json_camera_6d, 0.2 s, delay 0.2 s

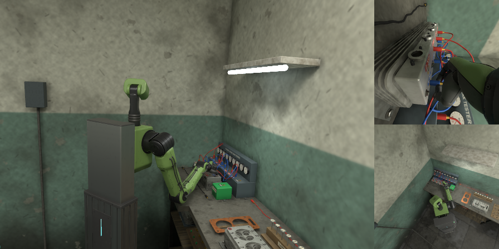R 223 346 1750, 79 50 35, -18 -36 92, 0, tips 13 37 105, 18 59 108, 7 45 63, -10 43 56. Base. Camera 1513, 5 -99 -16
{"arm": {"position": [0.223, 0.346, 1.750], "rotation": [-0.586, 0.786, 0.195, -0.175, -0.359, 0.917], "gripper": 0.000, "thumb": [0.013, 0.037, 0.105], "index": [0.018, 0.059, 0.108], "middle": [0.007, 0.045, 0.063], "ring": [-0.010, 0.043, 0.056]}, "base": [0.000, 0.000, 0.000]}

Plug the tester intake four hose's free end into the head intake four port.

{"arm": {"position": [0.225, 0.364, 1.751], "rotation": [-0.590, 0.794, 0.147, -0.179, -0.307, 0.935], "gripper": 0.000, "thumb": [0.022, 0.061, 0.087], "index": [0.025, 0.031, 0.086], "middle": [0.007, 0.045, 0.063], "ring": [-0.010, 0.043, 0.056]}, "base": [0.000, 0.000, 0.000]}
